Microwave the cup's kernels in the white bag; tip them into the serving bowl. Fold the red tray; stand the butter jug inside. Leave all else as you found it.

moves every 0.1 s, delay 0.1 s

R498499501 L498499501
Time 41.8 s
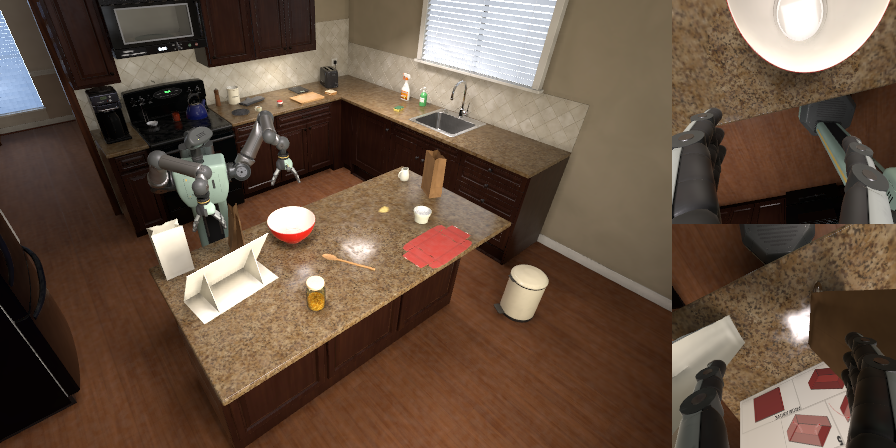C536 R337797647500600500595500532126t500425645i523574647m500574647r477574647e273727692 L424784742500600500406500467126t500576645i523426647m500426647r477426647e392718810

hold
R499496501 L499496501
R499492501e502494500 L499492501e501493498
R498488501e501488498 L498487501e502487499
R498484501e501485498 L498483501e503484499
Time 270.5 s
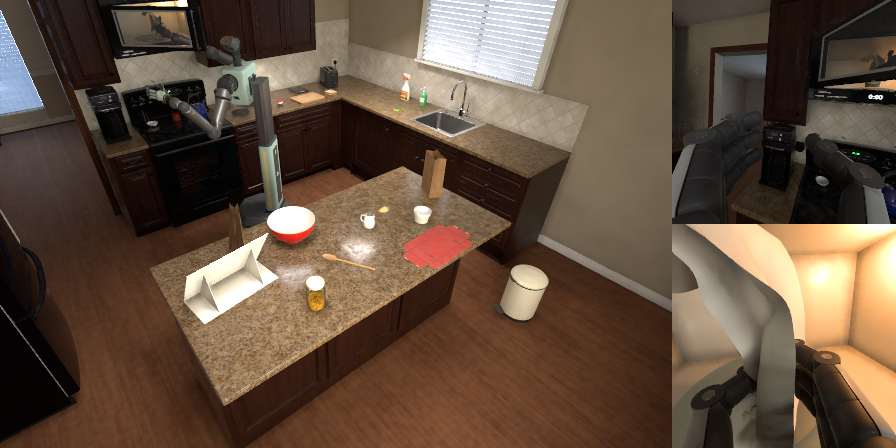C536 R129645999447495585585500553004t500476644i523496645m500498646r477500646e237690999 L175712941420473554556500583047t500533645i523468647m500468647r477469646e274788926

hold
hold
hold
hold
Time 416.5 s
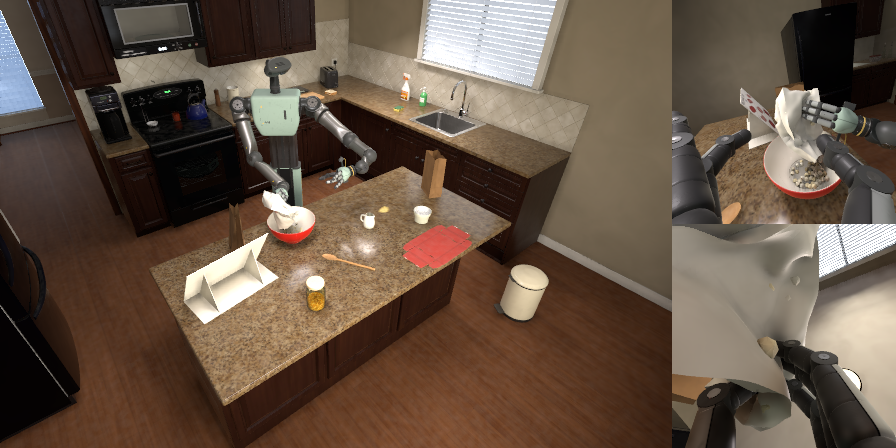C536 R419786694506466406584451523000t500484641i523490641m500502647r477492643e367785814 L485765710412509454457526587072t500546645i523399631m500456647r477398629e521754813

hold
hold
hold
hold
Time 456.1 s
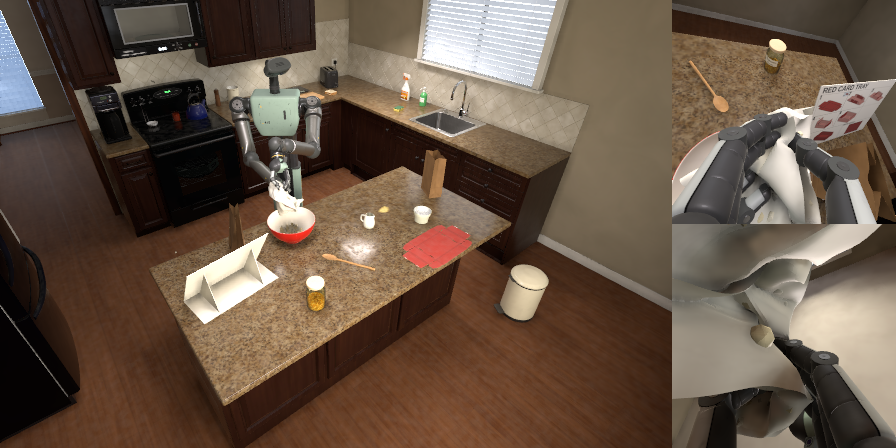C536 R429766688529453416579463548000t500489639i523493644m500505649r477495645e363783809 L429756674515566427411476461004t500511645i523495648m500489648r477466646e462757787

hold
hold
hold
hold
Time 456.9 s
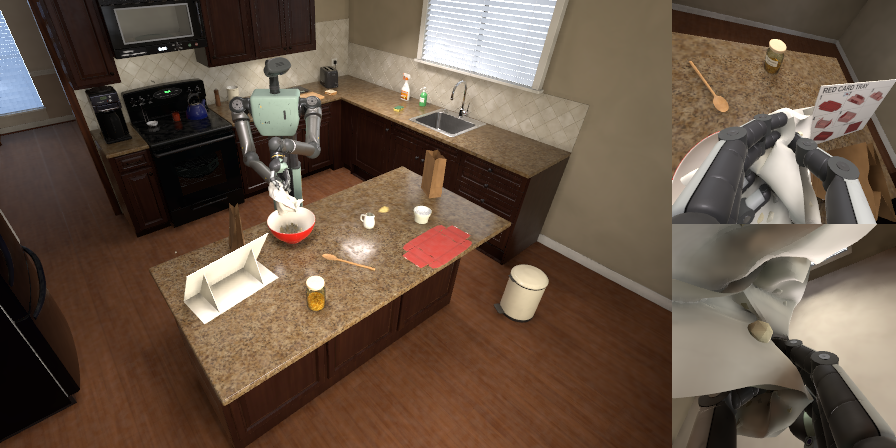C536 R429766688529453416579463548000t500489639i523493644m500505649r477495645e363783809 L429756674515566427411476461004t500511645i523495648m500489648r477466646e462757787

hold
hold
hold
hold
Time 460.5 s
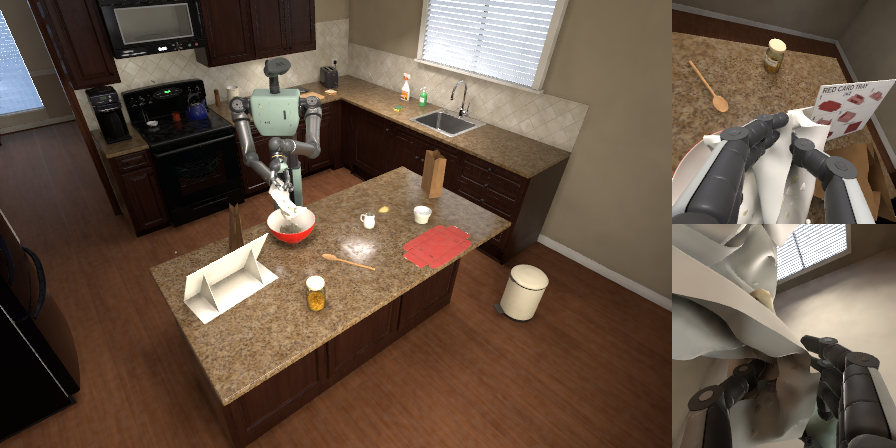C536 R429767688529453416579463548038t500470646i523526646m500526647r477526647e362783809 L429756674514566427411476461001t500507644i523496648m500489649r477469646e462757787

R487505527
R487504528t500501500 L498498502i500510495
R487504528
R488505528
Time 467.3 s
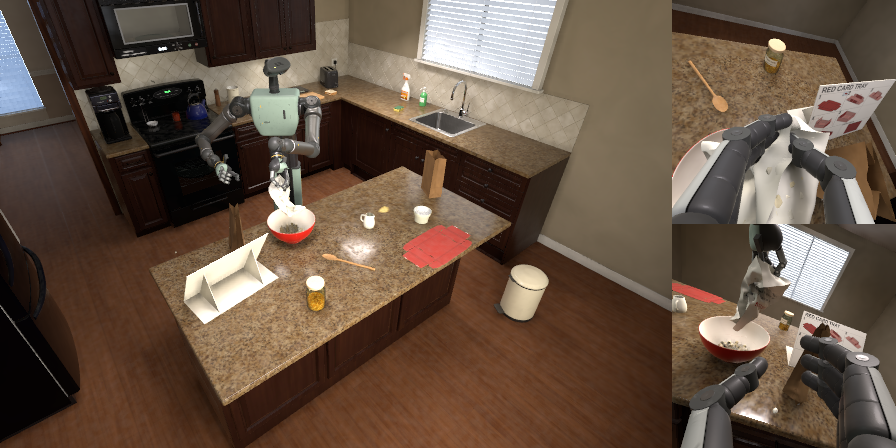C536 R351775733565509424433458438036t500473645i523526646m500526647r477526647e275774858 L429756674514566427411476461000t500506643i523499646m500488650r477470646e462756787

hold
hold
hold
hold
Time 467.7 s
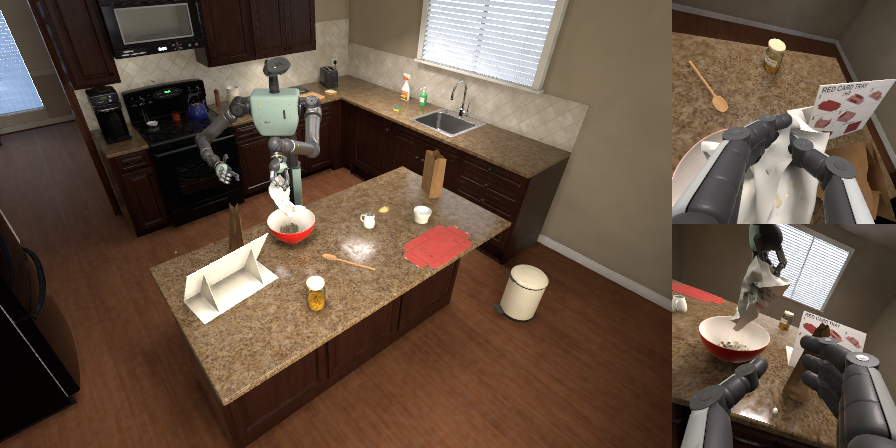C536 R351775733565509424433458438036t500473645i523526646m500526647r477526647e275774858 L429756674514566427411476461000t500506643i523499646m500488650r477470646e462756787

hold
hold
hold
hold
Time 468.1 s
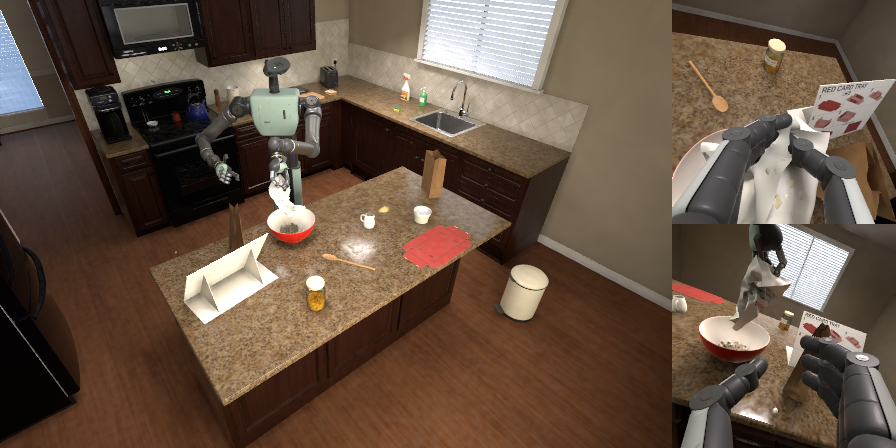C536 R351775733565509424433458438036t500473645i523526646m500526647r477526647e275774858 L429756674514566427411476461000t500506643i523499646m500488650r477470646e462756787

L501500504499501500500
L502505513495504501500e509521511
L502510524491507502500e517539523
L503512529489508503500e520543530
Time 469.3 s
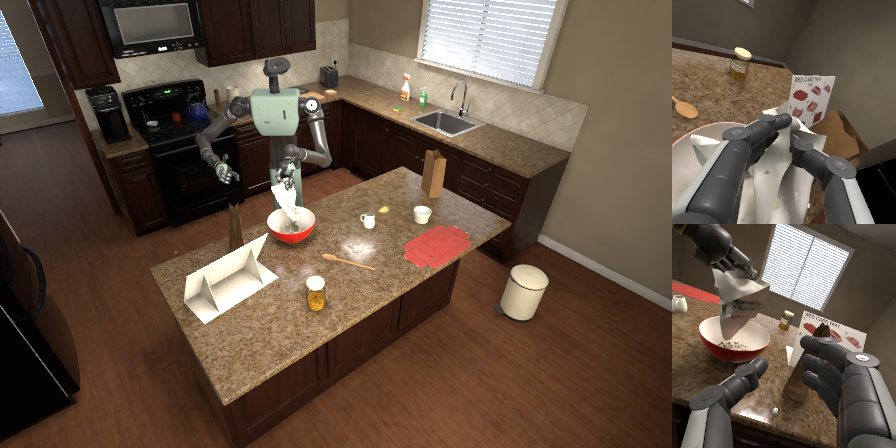C536 R351775733565509424434458438036t500473645i523526646m500526647r477526647e275774858 L429762698488538408408460495000t500505643i523499646m500487650r477469646e478788816

L499535501e519504511
L502513501e506501503
L504469501e486494487
L502489500e497497495
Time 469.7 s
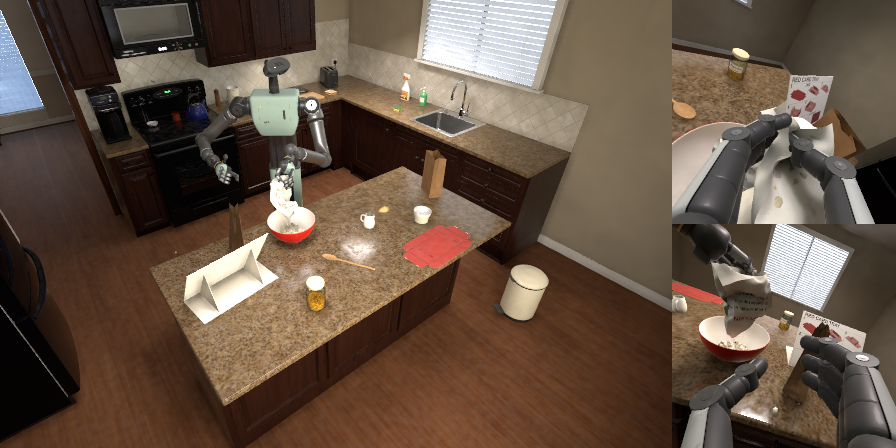C536 R351776733565509424433458438036t500473645i523526646m500526647r477526647e275774858 L428763698488538408408460496000t500505643i523499646m500488650r477470646e478788816

L500532502e514504511
L501512502e504501503
L502469501e486494487
L501490501e497498496
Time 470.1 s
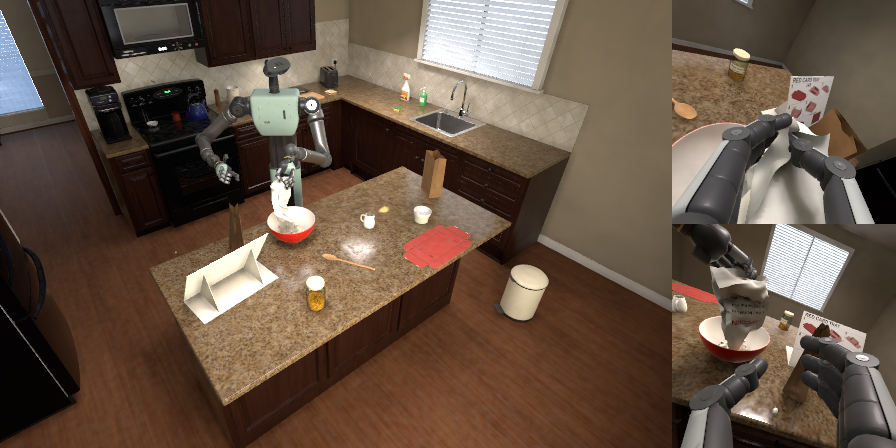C536 R351775733565509424433458438036t500473645i523526646m500526647r477526647e275774858 L429762698488538408408460496000t500505642i523499646m500487650r477470646e479788816

L500534502e514505512
L502512502i500507497e504502503
L503470501e486494488
L501492501e497498497
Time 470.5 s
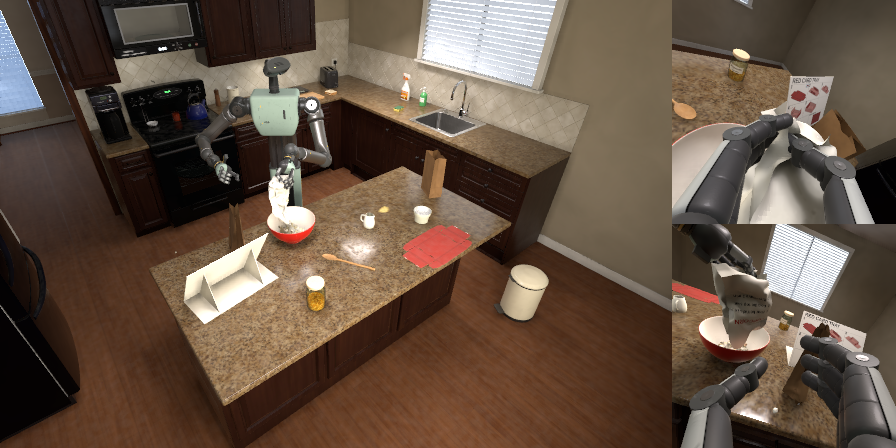C536 R351775733565509424433458438036t500473645i523526646m500526647r477526647e275774858 L429762698488537408408460496000t500505642i523500646m500487650r477470646e479788815

L500533502e515504512
L502511502m500518493e505502503
L502467502e485495487
L501492501e496498496
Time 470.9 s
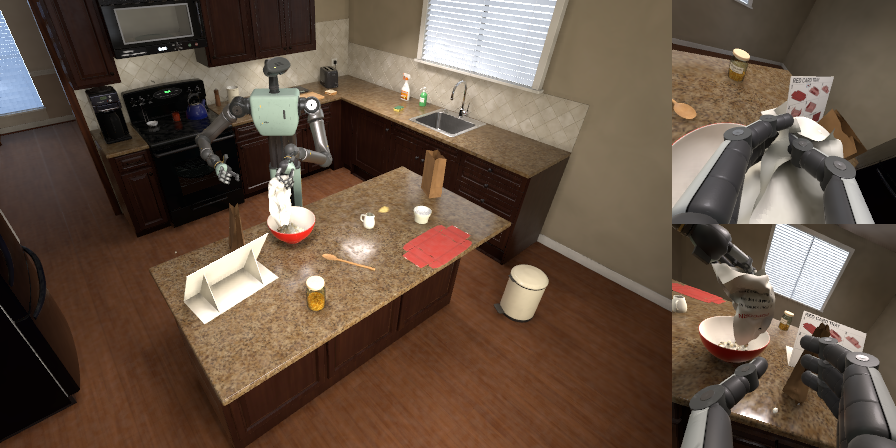C536 R351775733565509424433458438036t500473645i523526646m500526647r477526647e275774858 L428764698488538408408460496000t500505643i523501646m500487650r477471646e479787815

L500533501t500489495e515504512
L502510502e505501503
L503467502r500501500e485495487
L501491501i500507497e496498496
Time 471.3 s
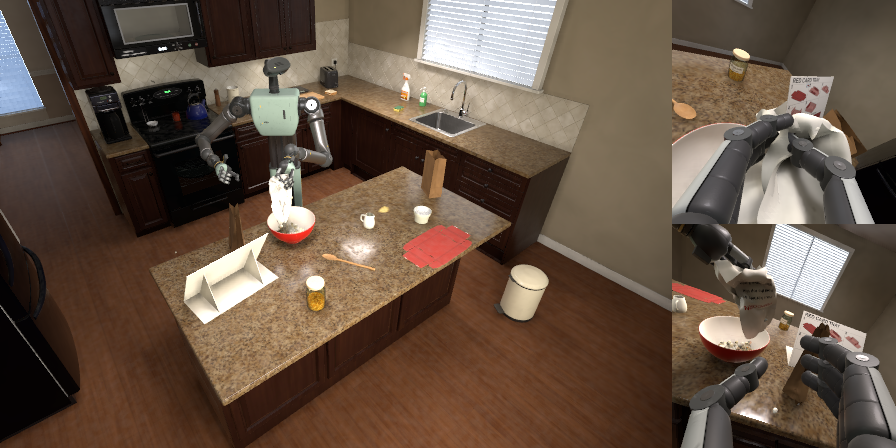C536 R351775733565509424433458438036t500473645i523526646m500526647r477526647e275774858 L429762698488537408408460496000t500505643i523501646m500487650r477471646e480787815

L499535501e515504512
L501509503m500519492e505501503
L503465503e484495487
L501491501t500488495e496498496
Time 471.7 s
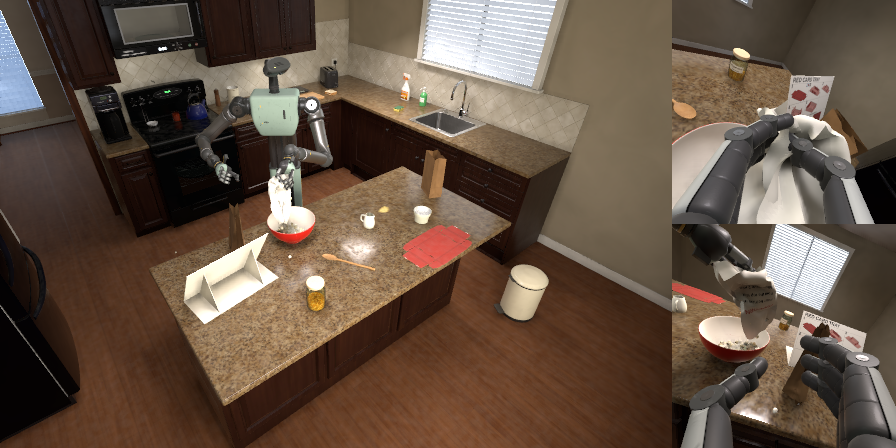C536 R351775733565509424433458438036t500473645i523526646m500526647r477526647e275774858 L428762698488537408408460496000t500505643i523501646m500487650r477471646e480787815

L500536501e516504512
L502523502e511503508
L503486502r500501500e495498495
L501479501e490497492
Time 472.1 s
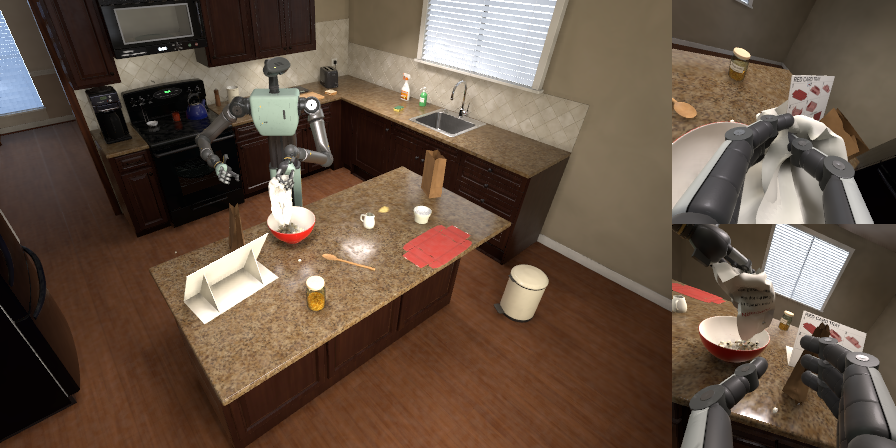C536 R351776733565509424433458438036t500473645i523526646m500526647r477526647e275774858 L429765698488537408408460496000t500505643i523501646m500487650r477471646e481787816

L500491501e495499496
Le499500498
Lm500520492r500501499
hold
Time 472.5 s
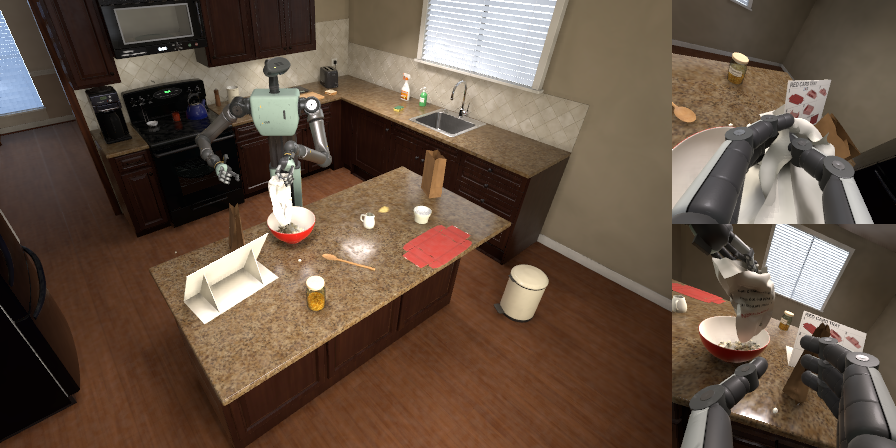C536 R351776733565509424433458438036t500473645i523526646m500526647r477526647e275774858 L428760698488537408408460496000t500505644i523501646m500487650r477472646e479787814

hold
Lt500488494
hold
hold
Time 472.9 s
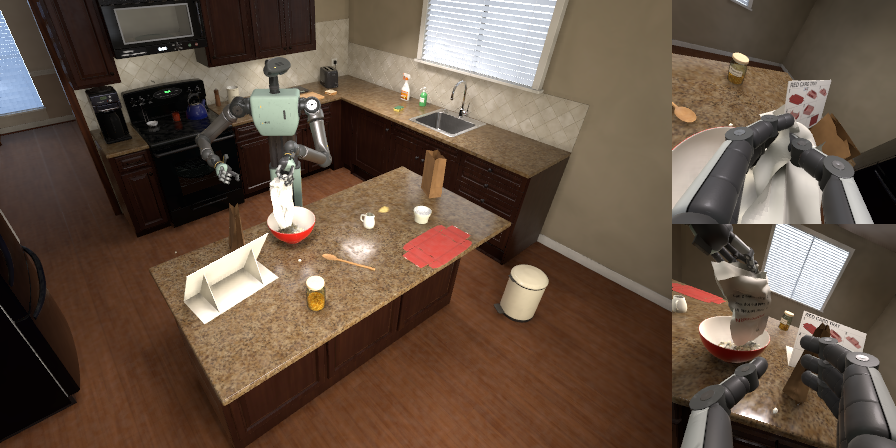C536 R351775733565509424433458438036t500473645i523526646m500526647r477526647e275774858 L429760698488537408408460496000t500505643i523501646m500487650r477472645e479787814

hold
L502499502
L503499501
hold
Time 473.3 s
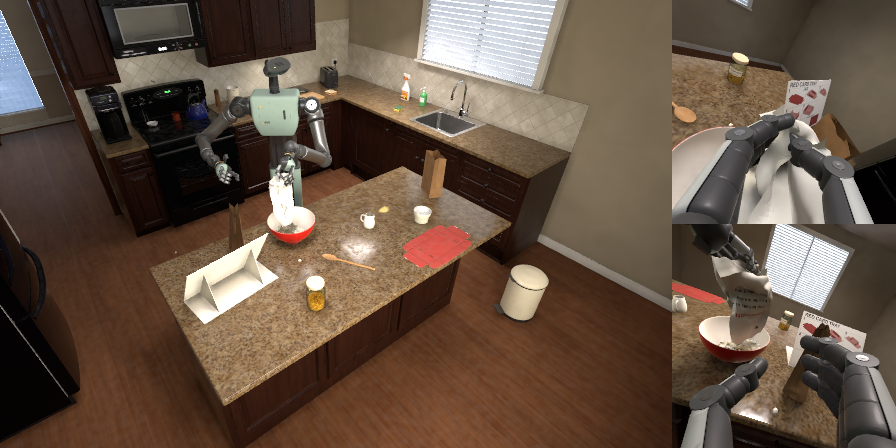C536 R351775733565509424433458438036t500473645i523526646m500526647r477526647e275774858 L429759698488537408408460496000t500505643i523502646m500487650r477472645e479787814

hold
hold
L501499502
hold
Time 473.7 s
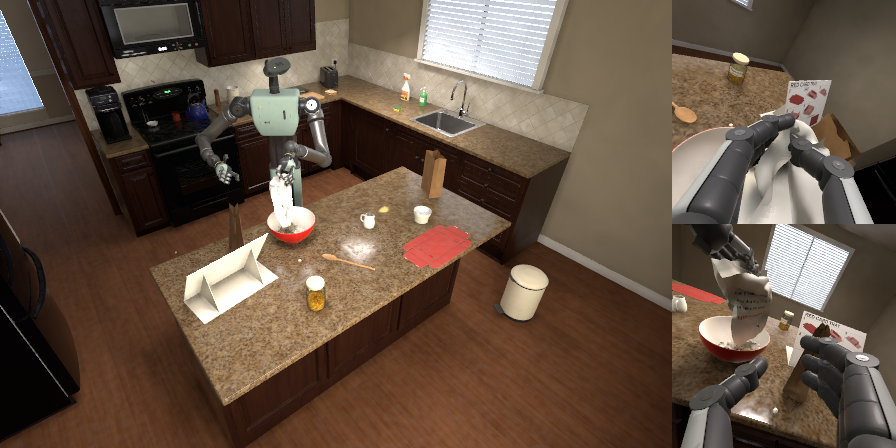C536 R351775733565509424433458438036t500473645i523526646m500526647r477526647e275774858 L429760698488537408408460496000t500505643i523502646m500487650r477472645e479787814

hold
hold
hold
hold
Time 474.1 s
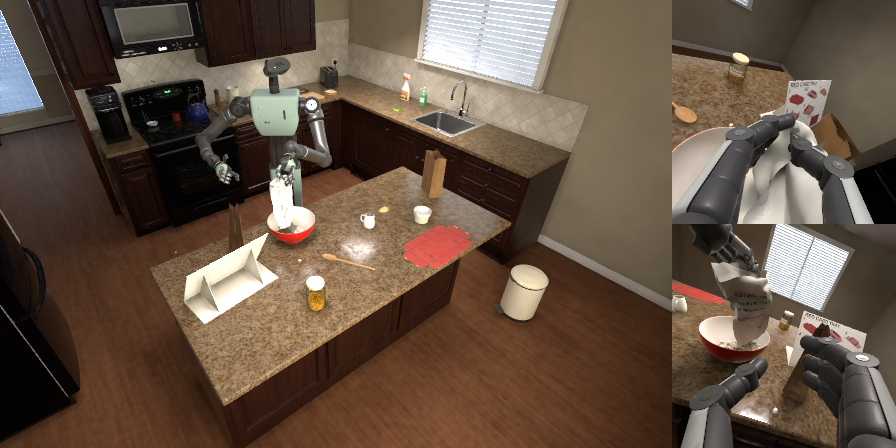C536 R351775733565509424433458438036t500473645i523526646m500526647r477526647e275774858 L429760698488537408408460496000t500505644i523502646m500487650r477472645e479787814

hold
hold
hold
hold
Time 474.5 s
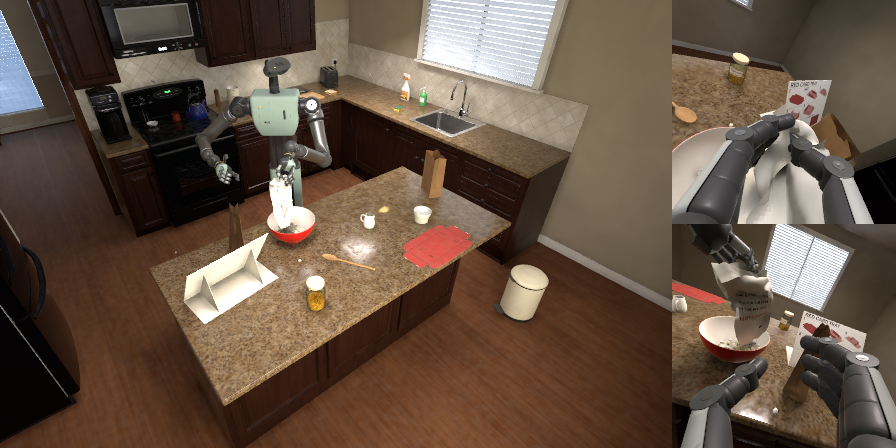C536 R351775733565509424433458438036t500473645i523526646m500526647r477526647e275774858 L429760698488537408408460496000t500505644i523502646m500487650r477472645e479787814

hold
hold
hold
hold
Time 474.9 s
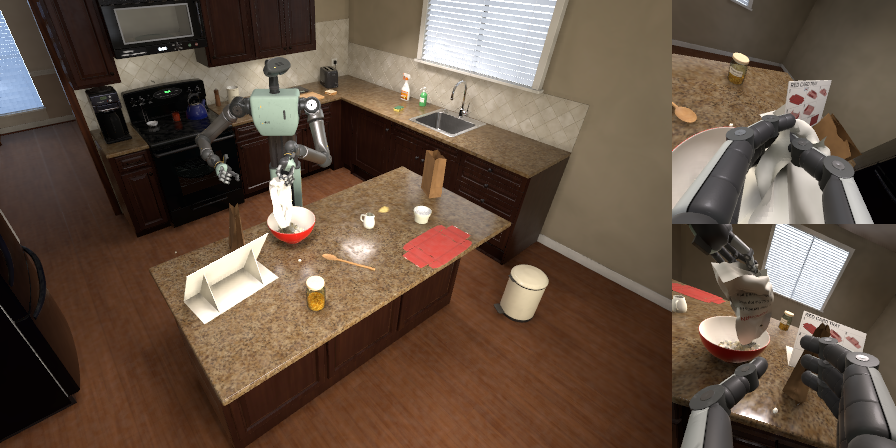C536 R351775733565509424433458438036t500473645i523526646m500526647r477526647e275774858 L429760698488537408408460496000t500505644i523503645m500487650r477472645e479787814

hold
hold
hold
hold
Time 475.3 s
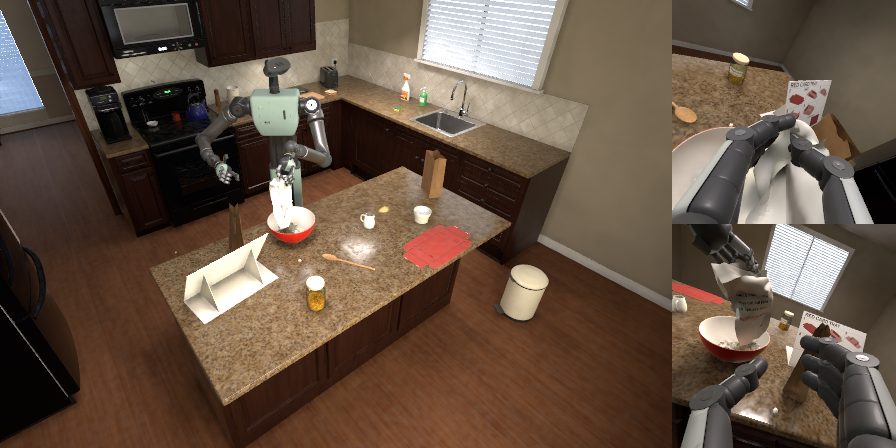C536 R351775733565509424433458438036t500473645i523526646m500526647r477526647e275774858 L429760698488537408408460496000t500505644i523503645m500487650r477472645e479787814

hold
hold
hold
hold
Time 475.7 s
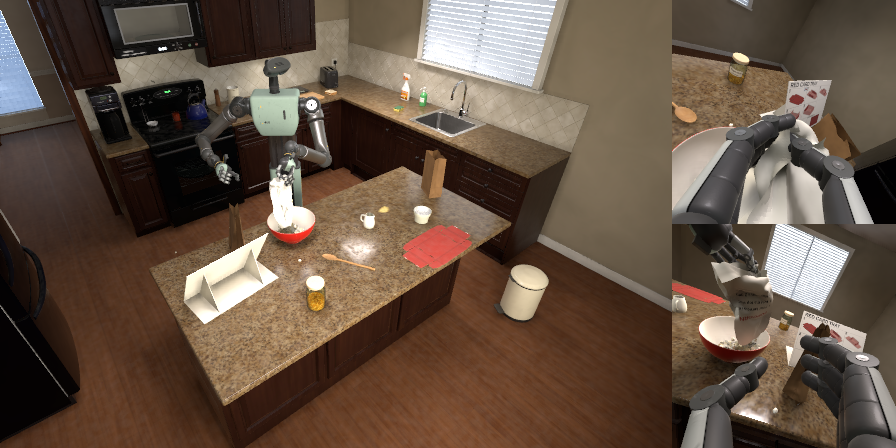C536 R351775733565509424433458438036t500473645i523526646m500526647r477526647e275774858 L429760698488537408408460496000t500505644i523503645m500487650r477472645e479787814

hold
hold
Lt500487494
hold
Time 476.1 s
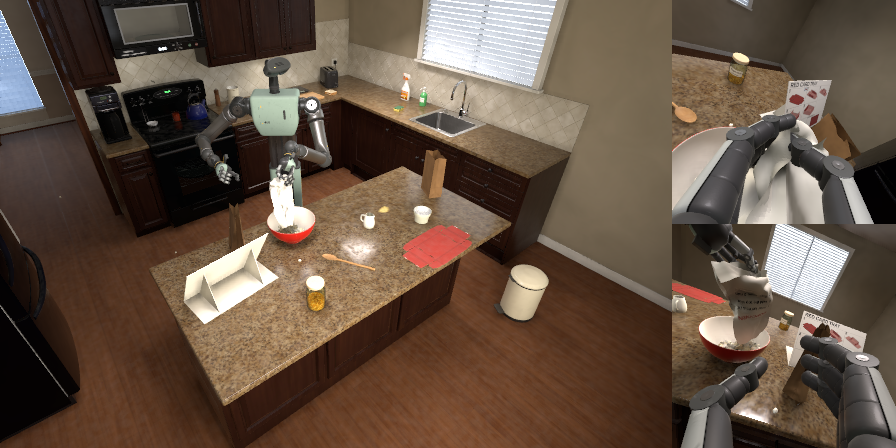C536 R351775733565509424433458438036t500473645i523526646m500526647r477526647e275774858 L429760698488537408408460496000t500505644i523503645m500487651r477472645e479787814

hold
hold
hold
Lr500501501
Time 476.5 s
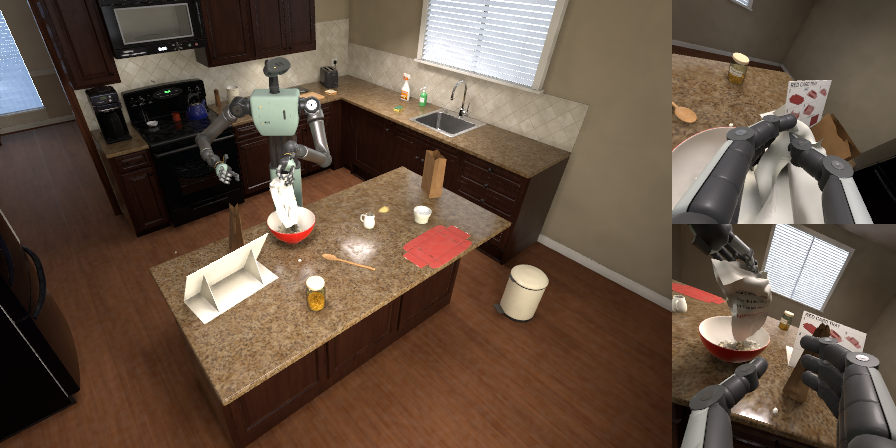C536 R351775733565509424433458438036t500473645i523526646m500526647r477526647e275774858 L429760698488537408408460496000t500504644i523505644m500487651r477472645e479787814

hold
Lr500501500
Lt500488494m500521492
hold
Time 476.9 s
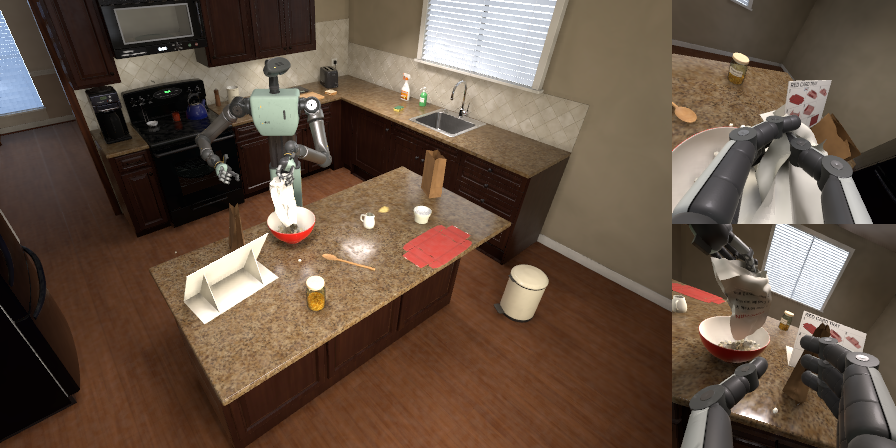C536 R351775733565509424433458438036t500473645i523526646m500526647r477526647e275774858 L429760698488537408408460496000t500504644i523508643m500487651r477473646e479787814

hold
Lt500488494
hold
hold
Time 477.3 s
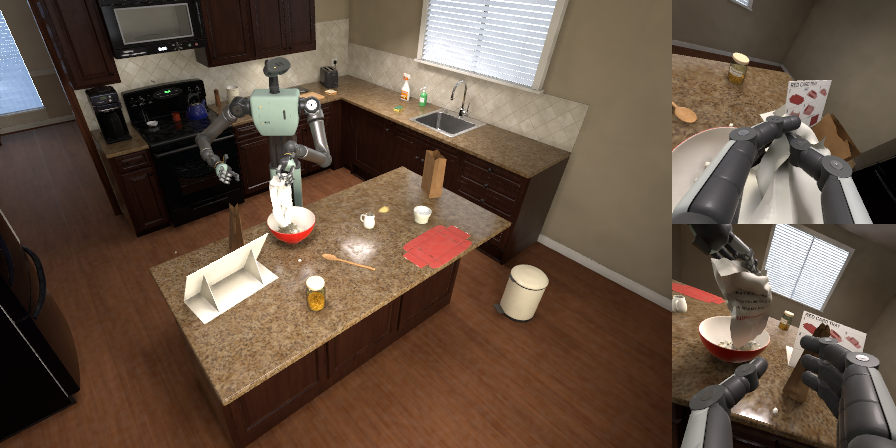C536 R351775733565509424433458438036t500473645i523526646m500526647r477526647e275774858 L429760698488537408408460496000t500503643i523508643m500487651r477474645e479787814

hold
hold
L501498501
L501493501t500482489i500503498m500525489r500504499
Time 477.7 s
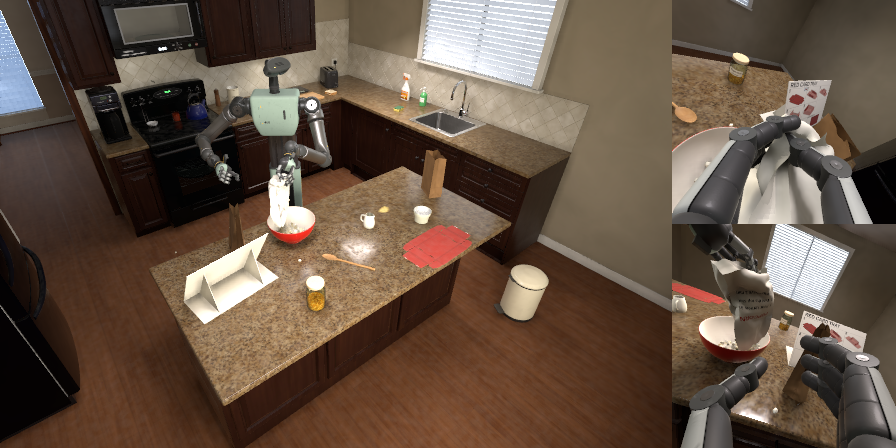C536 R351775733565509424433458438036t500473645i523526646m500526647r477526647e275774858 L429760698488537408408460496000t500503644i523508643m500487651r477474645e479787814

L501487502t500481489m500526489r500505499
L501484502i500503498
L502484502t500481489
L504485503
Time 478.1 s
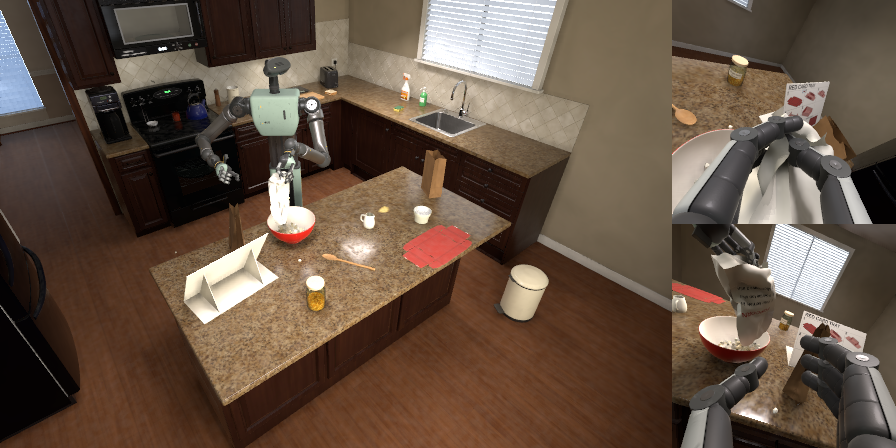C536 R351775733565509424433458438036t500473645i523526646m500526647r477526647e275774858 L429755698488537408408460496000t500502643i523510641m500486651r477477644e477786813

L507486505
L508487506e492500499
L510489507r500502500e492501500
L511490508e490502501
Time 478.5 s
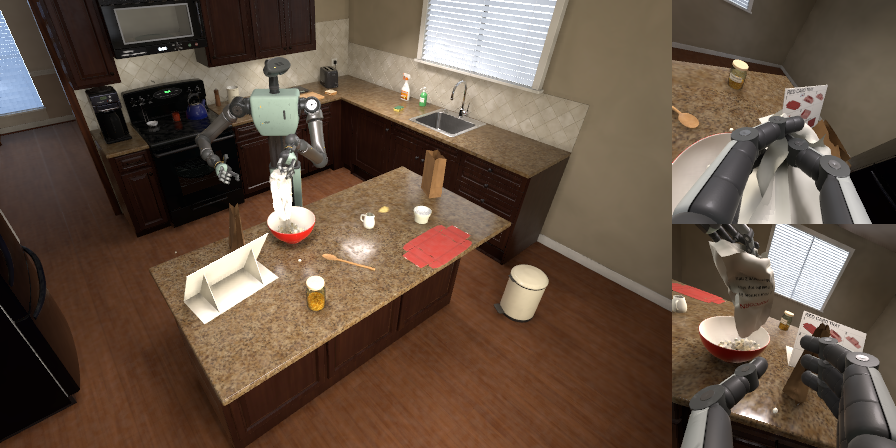C536 R351775733565509424433458438036t500473645i523526646m500526647r477526647e275774858 L431749699488537408408460496000t500501643i523511641m500486651r477478644e472786812

L511488507e486502500
L507474505e478495490
L503467503e475489483
L501493501e496497495
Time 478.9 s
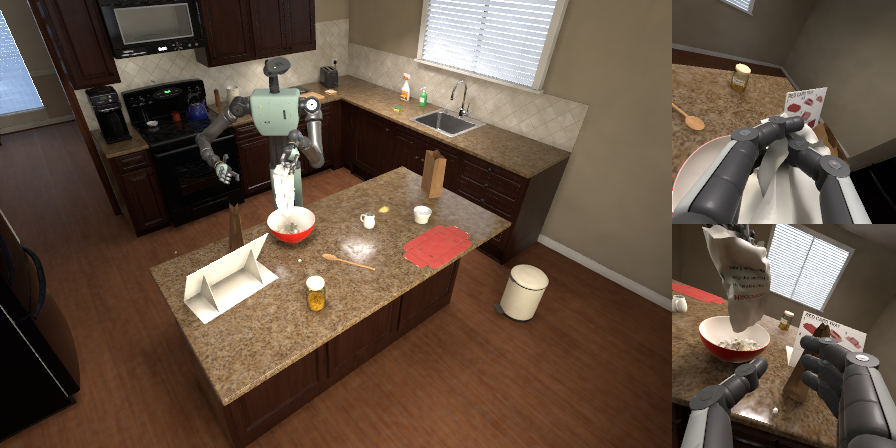C536 R351775733565509424433458438036t500473645i523526646m500526647r477526647e275774858 L435742702488537408408460496000t500501643i523511641m500486651r477479645e466787811

L501521501t500482489e518506510
L503505502e506501502
L503478502e486491488
L500494501e497497496
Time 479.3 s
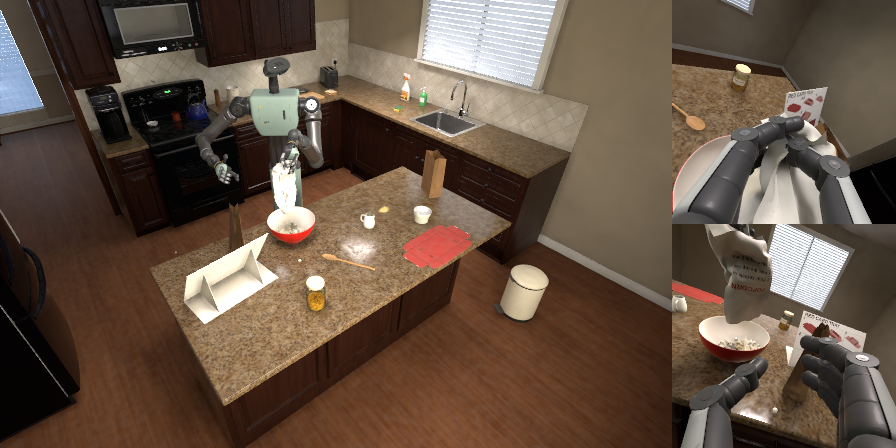C536 R351775733565509424433458438036t500473645i523526646m500526647r477526647e275774858 L435742702488537408408460496000t500501643i523511641m500485651r477479645e466787811

L499520501e517506510
L501506502e505501502
L503479502e485492489
L502494501e496497497
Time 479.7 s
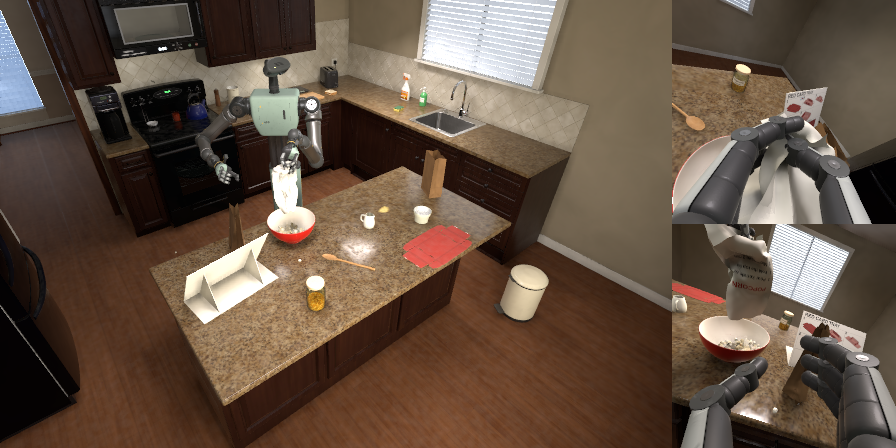C536 R351775733565509424433458438036t500473645i523526646m500526647r477526647e275774858 L434742702488537408408460496000t500500643i523511641m500485652r477479645e466786810

L500520501e517506510
L501505502e506501502
L503479502e485492489
L501495502e496498497
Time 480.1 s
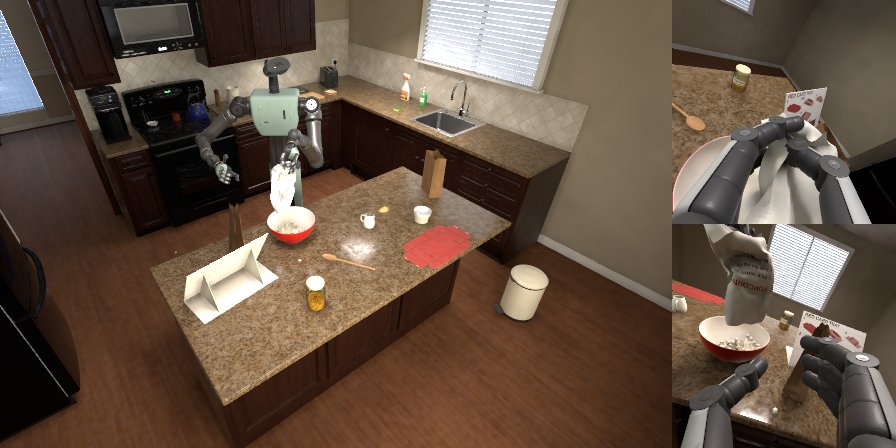C536 R351775733565509424433458438036t500473645i523526646m500526647r477526647e275774858 L435742702488537408408460496000t500500643i523511641m500485652r477479645e466786810

L499523501e518507511
L501515501e513505507
L503492502e496497495
L502487502e491496493
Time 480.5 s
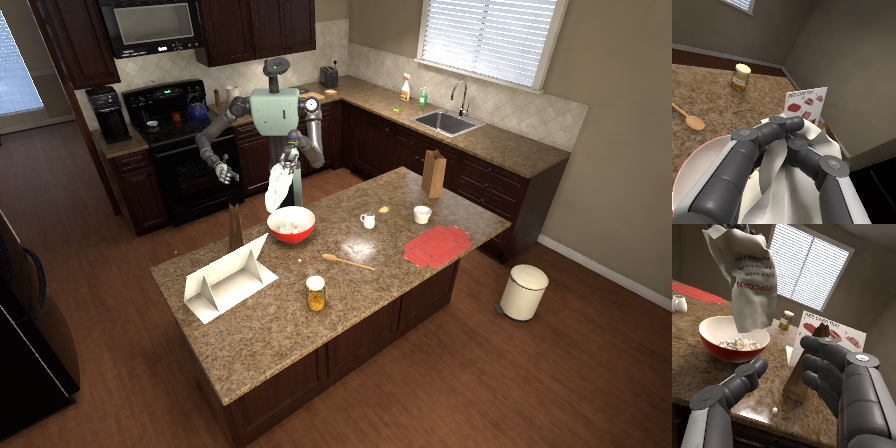C536 R351775733565509424433458438036t500473645i523526646m500526647r477526647e275774858 L434744702488538408408460495000t500500643i523511641m500485652r477479645e467787811

Le496497497
hold
hold
hold
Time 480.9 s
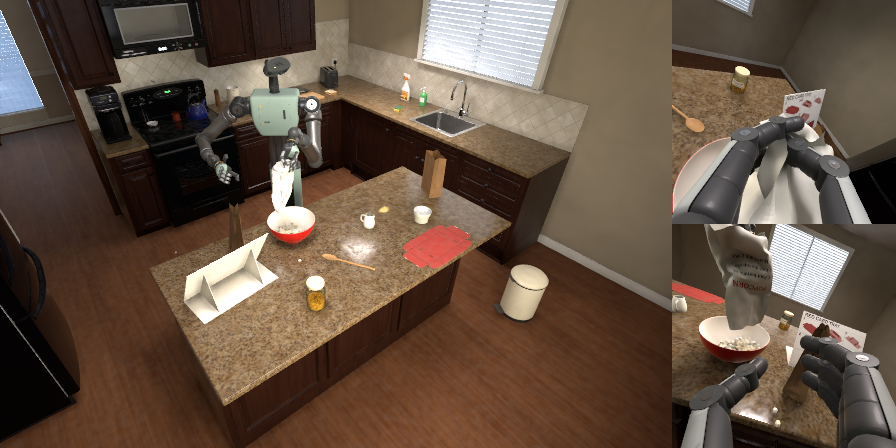C536 R351775733565509424433458438036t500473645i523526646m500526647r477526647e275774858 L434741702488537408408460496000t500500643i523511641m500485652r477479645e465786810

hold
hold
hold
hold
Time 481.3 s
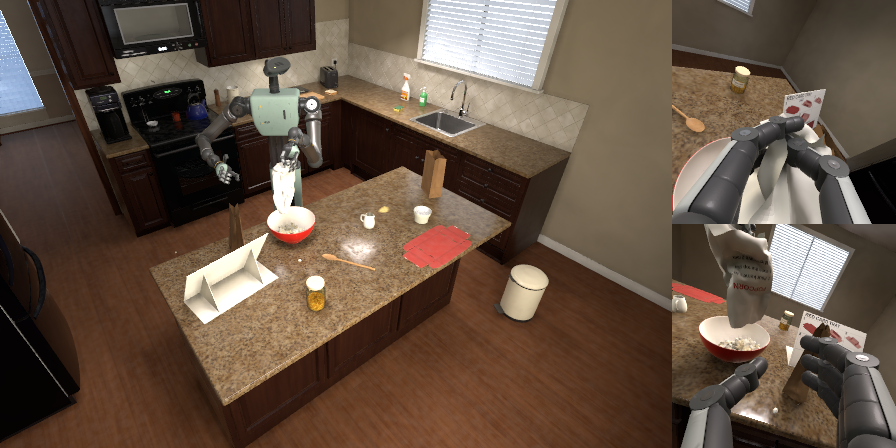C536 R351775733565509424433458438036t500473645i523526646m500526647r477526647e275774858 L435741702488537408408460496000t500500643i523511641m500485652r477479645e465786810

hold
hold
hold
hold
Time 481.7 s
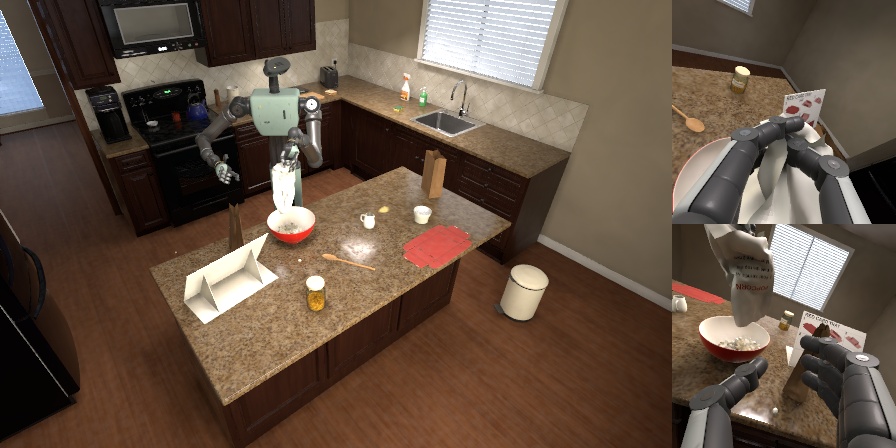C536 R351775733565509424433458438036t500473645i523526646m500526647r477526647e275774858 L435741702488537408408460496000t500500643i523511641m500485652r477479645e465786810

hold
hold
Lm500528488
hold
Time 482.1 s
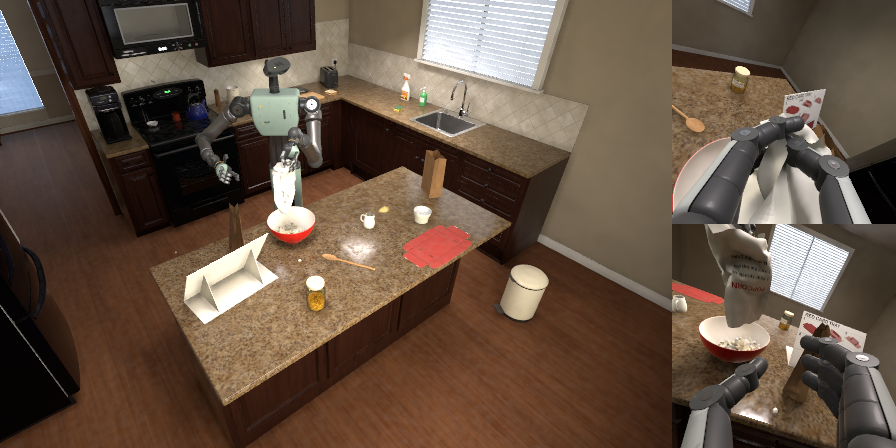C536 R351775733565509424433458438036t500473645i523526646m500526647r477526647e275774858 L435741702488537408408460496000t500500643i523511641m500485652r477479645e465786810

hold
hold
hold
hold
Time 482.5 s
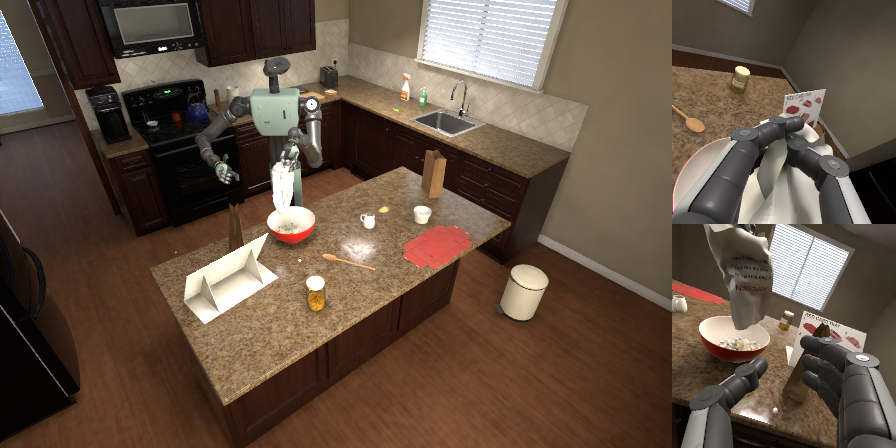C536 R351775733565509424433458438036t500473645i523526646m500526647r477526647e275774858 L435741702488537408408460496000t500500643i523511641m500485652r477479645e465786810

hold
hold
hold
hold
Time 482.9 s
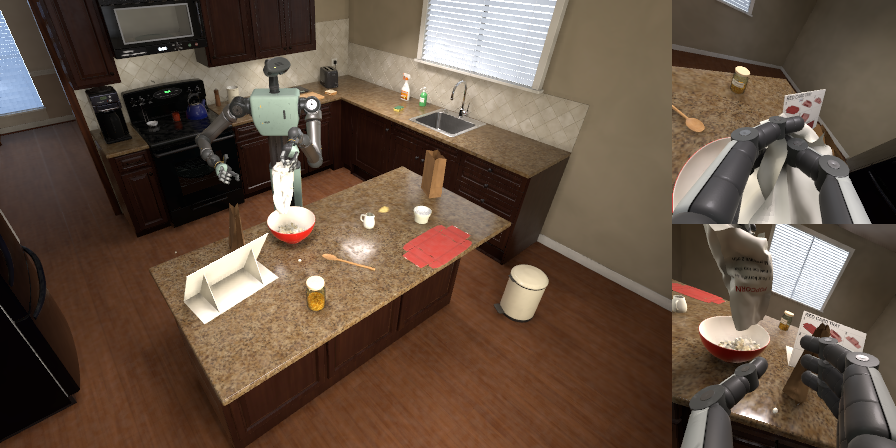C536 R351775733565509424433458438036t500473645i523526646m500526647r477526647e275774858 L435741702488537408408460496000t500500643i523511641m500485652r477479645e465786810

hold
hold
hold
hold
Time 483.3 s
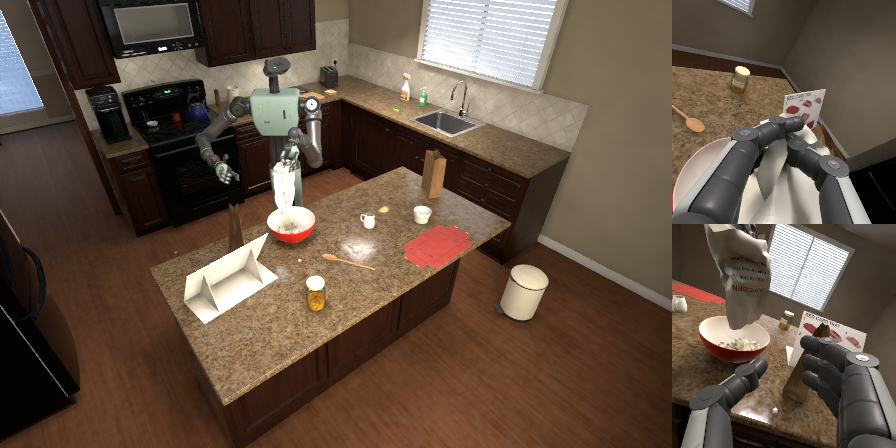C536 R351775733565509424433458438036t500473645i523526646m500526647r477526647e275774858 L435741702488537408408460496000t500500643i523511641m500485652r477479645e465786810

hold
hold
hold
hold
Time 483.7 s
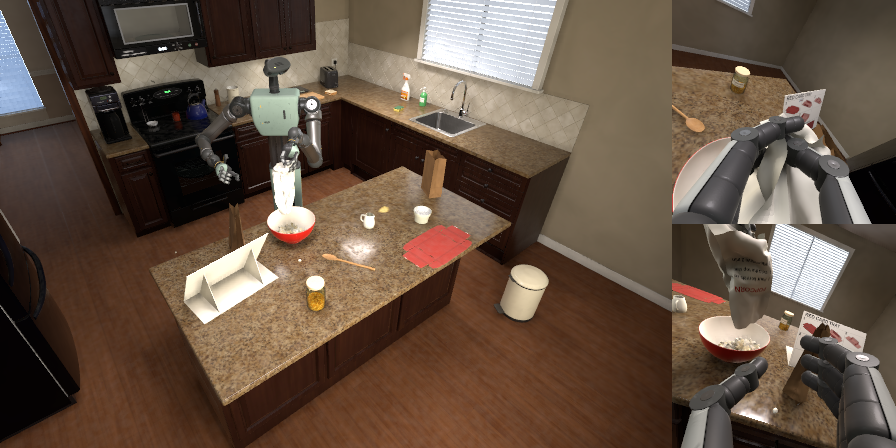C536 R351775733565509424433458438036t500473645i523526646m500526647r477526647e275774858 L435741702488537408408460496000t500500643i523511641m500485652r477479645e465786810

hold
hold
hold
hold
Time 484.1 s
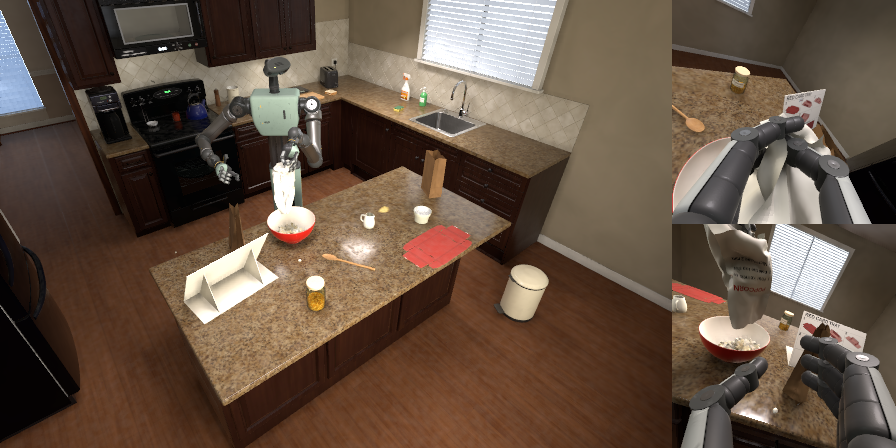C536 R351775733565509424433458438036t500473645i523526646m500526647r477526647e275774858 L435741702488537408408460496000t500500643i523511641m500485652r477479645e465786810

hold
hold
hold
hold
